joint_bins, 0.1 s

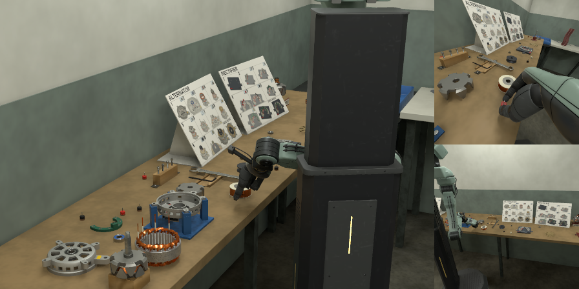R joints -87 -28 129 -44 -91 112, 249 248 47, 17 40 -90, 93 -36 2, 2, tips 19 40 149, 22 71 150, 8 53 81, -13 49 73. Torso joints 725. Base. Camera -1744 479 884, 95 -8 -32, -8 -100 0

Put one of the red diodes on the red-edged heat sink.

143 133 128 131 132 115 1 128 128 128 128 128 128 128 128 128 128 128 128 128 128 128 128
